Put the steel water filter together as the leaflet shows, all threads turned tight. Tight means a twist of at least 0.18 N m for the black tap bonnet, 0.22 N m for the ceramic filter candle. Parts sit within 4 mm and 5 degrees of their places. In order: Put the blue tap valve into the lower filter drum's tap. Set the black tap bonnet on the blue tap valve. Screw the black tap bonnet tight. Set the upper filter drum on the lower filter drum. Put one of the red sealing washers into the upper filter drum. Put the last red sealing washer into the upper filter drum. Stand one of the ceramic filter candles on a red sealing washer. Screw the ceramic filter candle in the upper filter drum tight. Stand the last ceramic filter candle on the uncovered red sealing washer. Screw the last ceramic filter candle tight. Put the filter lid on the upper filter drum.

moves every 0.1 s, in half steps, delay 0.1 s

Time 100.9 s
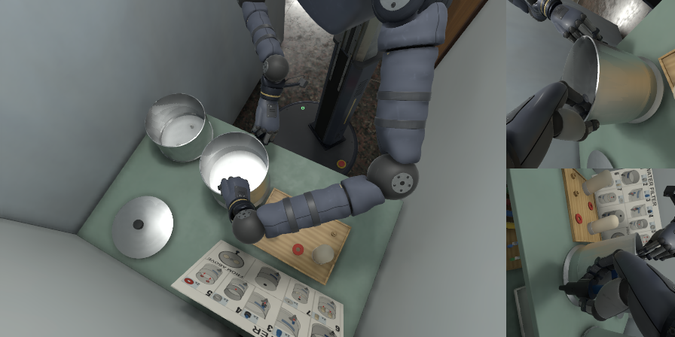C569 R488718363457590492519500402027t514525624i524568625m506566625r490541557l478541551e482677467 L467703307453588505490500400000t515459624i523446625m506446625r490457556l478458551e557646302

Rt502513497r500501499
Rr500501499
Rr500502499
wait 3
R500498500500498500500t501507499i499497499m500497499
R500498500500496500500t499500500i500500501m500499500
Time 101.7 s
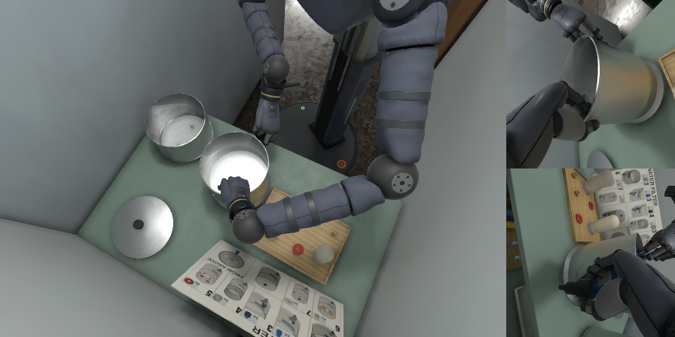C569 R488718363457590492519501402027t515525624i524568625m506566625r490543556l478542551e483677467 L467703307453588505490500400000t515459624i523446625m506446625r490457556l478458551e557646302

R500500500500494500500t500499500i500502500m500502500
R501500502500490500500t500498500i500503500m500503500
R499500506500476500500t500497500i500504500m500504500
R498498507500458500500t500496500i500505500m500506500r500499502l500499501
R495500506499446498500t500497500r500498506l501497503
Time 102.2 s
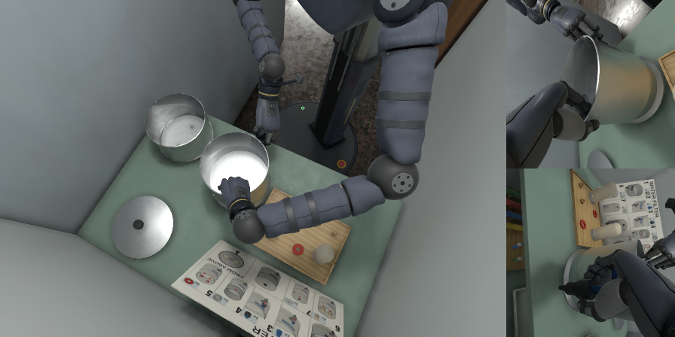C569 R488718363458590486533501406035t515521625i524572626m506570625r490543556l478542551e478676468 L467703307453588505490500400000t515459624i523446625m506446625r490457556l478458551e557646302

R494500505499440498500t500499500r500499504l501498505
R495500504502440499500r500497504
R497500502502444499500m500501500r500498504l500500502
R500502503500450497500l500501503
R500500503500456497500
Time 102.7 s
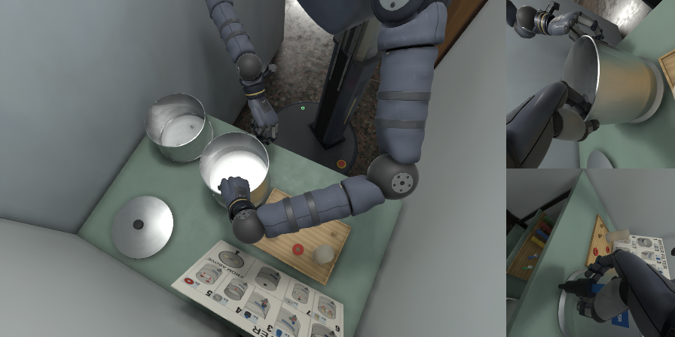C569 R488718363471590467576501435040t515519624i524575626m506574625r490540563l479539556e455663466 L467703307453588505490500400000t515459624i523446625m506446625r490457556l478458551e557646302

R500500503500474500500r500500502l500500502
R500500500500490500500
Rl500500501 Lt502480492i500505498m499511494
Rr500501501l501500501
hold
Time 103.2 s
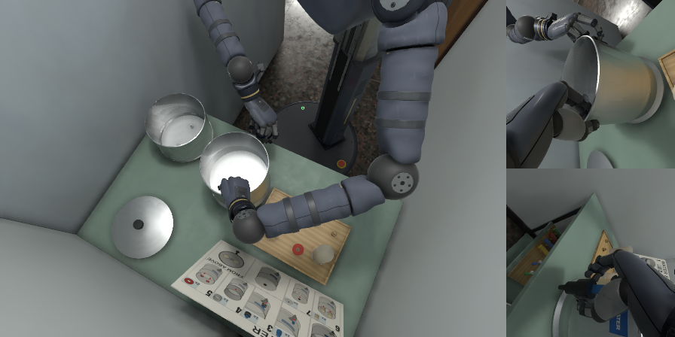C569 R488718363477590463586501448041t515519624i524575626m506575625r490540566l479540559e446655462 L467703307453588505490500400000t515459624i524446625m506446625r490457556l478458551e557646302

hold
R500500503
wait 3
Rt500505500i500494500m500496500
R500500503499500498500
R500500503499502498500t500505500i500494500m500496500
Rt500505500i500494500m500496500
